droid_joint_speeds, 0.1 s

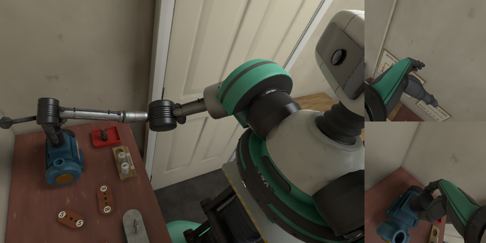R joints 41 26 -11 65 -9 -96 74, 559 -475 1047, 0 -1 -100, 13 -99 1, 53, tips 15 12 124, 24 80 125, 7 81 125, -9 41 57, -22 40 51. L joints 38 22 -8 134 16 -88 95, 504 163 1429, 70 -65 -30, -70 -71 -8, 96, tips 15 12 123, 21 -106 124, 4 -106 125, -13 -107 122, -28 -104 102. Torso joints 438. Base. Camera 419 119 1671, -39 -61 -69, -91 38 18

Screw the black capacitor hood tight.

[-0.55, 0.51, 0.21, 0.61, 1.14, 0.87, -1.67, 0.41, 0.000, 0.000, 0.000, 0.000, 0.000, 0.000, 0.000, 0.000, 0.000, 0.000, -0.004, 0.038, 0.000, 0.000, 0.000, -0.01, 0.00, 0.01, 0.00, 0.01, 0.01, 0.00, 0.00, 0.000, 0.000, 0.000, 0.000, 0.000, 0.000, 0.000, 0.000, 0.000, 0.000, 0.000, 0.000, 0.000, 0.000, 0.000, 0.000, 0.000, 0.000, 0.00]
